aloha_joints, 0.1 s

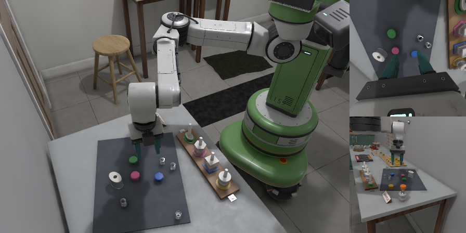R joints 61 95 -93 104 94 -86 -14, 852 -153 120, 0 0 -100, -84 54 1, 50. Torso joints 276. Base. Camera 1213 256 802, -55 -46 -70, -64 77 1
[1.059, 1.652, -1.623, 1.819, 1.642, -1.501, -0.242, 0.53, 0.276, 0.000, 0.000, 0.000]

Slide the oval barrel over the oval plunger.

[0.995, 1.647, -1.632, 1.665, 1.637, -1.504, -0.497, 0.53, 0.275, 0.000, 0.000, 0.000]
